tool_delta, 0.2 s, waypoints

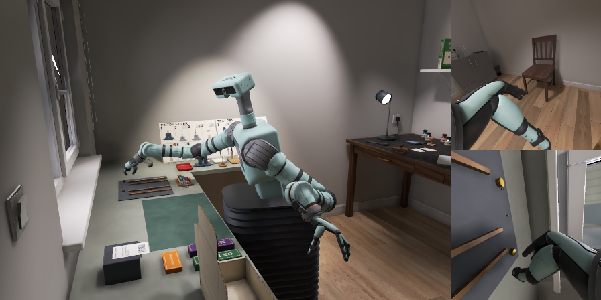R -573 596 1875, -24 83 50, -90 1 -44, 15, tips 13 20 104, 13 59 105, 6 37 62. L 284 533 865, -18 82 -54, -94 2 34, 81, tips 13 10 103, 18 -89 104, 3 -90 105. Base. Camera 649, -1 24 97, 100 2 0

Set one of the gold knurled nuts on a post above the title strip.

R494522512498498499501t500500500m500500500 L500500500t500500500i500500500m500500500 B500500500
